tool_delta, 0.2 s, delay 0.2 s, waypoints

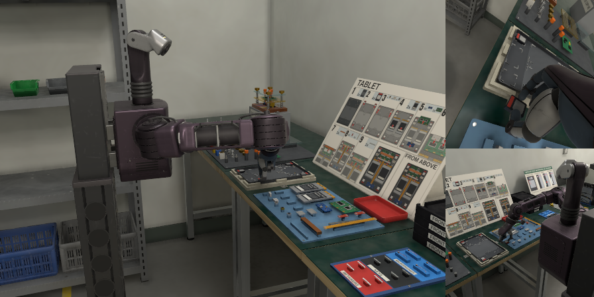R 123 526 1401, -3 99 -13, -5 13 99, 9, tips 15 24 91, 15 54 92, 6 37 54, -8 35 49, -18 34 44. Base. Camera 565, -1 28 96, 100 2 0

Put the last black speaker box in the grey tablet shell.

R525549500502498474491t500504498i501495498m500500500r500500500l501499501 B500500500
